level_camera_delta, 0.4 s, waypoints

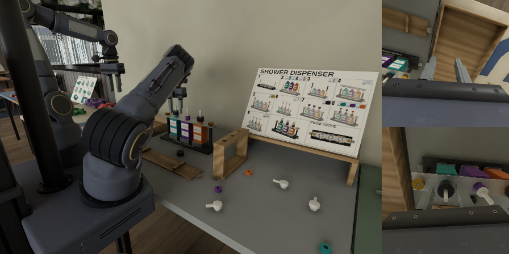R -83 285 1018, 0 100 0, 87 0 -49, 45. L -363 164 988, 1 100 0, -88 0 48, 38. Base. Camera 444, -1 35 94, 100 2 0

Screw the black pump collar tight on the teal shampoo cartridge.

R500500500500490500476 B500500500
